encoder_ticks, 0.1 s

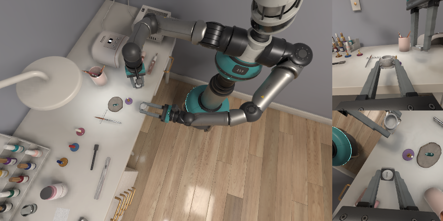R joints -41 78 59 110 -93 109 -20, 267 -452 83, 1 0 -100, 50 -87 1, 33. L joints 71 -16 -111 57 -121 -23 21, 364 -390 53, 5 -100 -1, -100 -5 0, 33. Torso joints 68. Camera 625 -229 785, -36 -6 -93, -30 95 5
1585,2939,2716,3298,991,3283,1824,33,2856,1868,789,2702,668,1784,2289,33,68

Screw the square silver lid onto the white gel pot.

1595,2979,2706,3279,1017,3277,1734,24,2857,1868,789,2702,668,1784,2289,0,68
